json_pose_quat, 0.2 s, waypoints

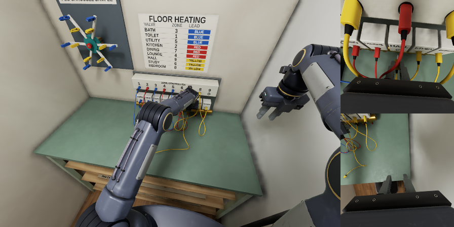R 466 -281 364, 15 0 -99, 0 -100 0, 32. L 734 10 119, 50 0 -87, 0 -100 0, 12. Base. Camera 55 14 709, 72 13 -69, 18 -98 0
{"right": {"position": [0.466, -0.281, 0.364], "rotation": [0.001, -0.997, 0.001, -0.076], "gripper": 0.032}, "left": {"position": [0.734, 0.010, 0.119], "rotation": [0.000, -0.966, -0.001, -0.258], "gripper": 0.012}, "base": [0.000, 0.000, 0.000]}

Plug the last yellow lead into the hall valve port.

{"left": {"position": [0.739, 0.010, 0.119], "rotation": [-0.001, -0.965, -0.003, -0.262], "gripper": 0.000}}
